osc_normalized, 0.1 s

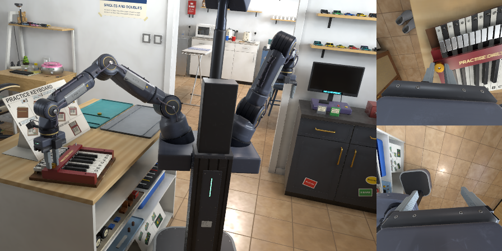R 285 -425 1109, 0 0 -100, 0 -100 0, 110. L -269 635 927, 0 -2 -100, 87 -49 1, 23. Base. Camera -1402 216 1544, 93 -8 -35, -5 -100 8

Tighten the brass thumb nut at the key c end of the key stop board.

[0.000, 0.000, 0.000, 0.000, 0.000, 0.000, -1.00, 0.000, 0.000, 0.000, 0.000, 0.000, -0.020, 0.99, 0.000, 0.000, 0.000]
